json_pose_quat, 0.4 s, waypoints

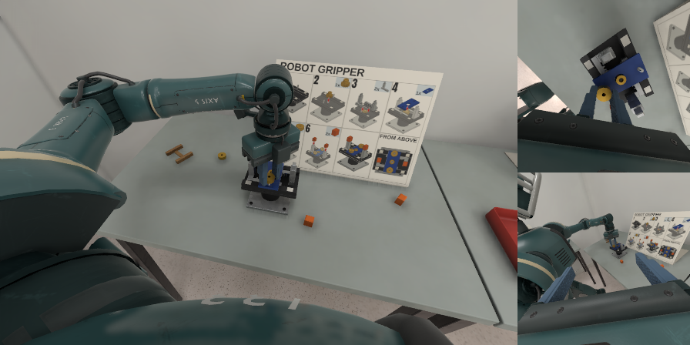R 280 -302 363, 17 97 -19, 98 -18 -5, 110. L 416 219 112, 0 0 -100, 91 -42 0, 24. Base. Head 33 45. Camera 98 44 484, 60 38 -70, 54 -84 0
{"right": {"position": [0.280, -0.302, 0.363], "rotation": [0.422, -0.602, -0.481, -0.477], "gripper": 0.110}, "left": {"position": [0.416, 0.219, 0.112], "rotation": [0.001, -0.844, -0.537, 0.000], "gripper": 0.024}, "base": [0.000, 0.000, 0.000], "head": [0.571, 0.781]}

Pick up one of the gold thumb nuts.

{"left": {"position": [0.416, 0.219, 0.102], "gripper": 0.017}}
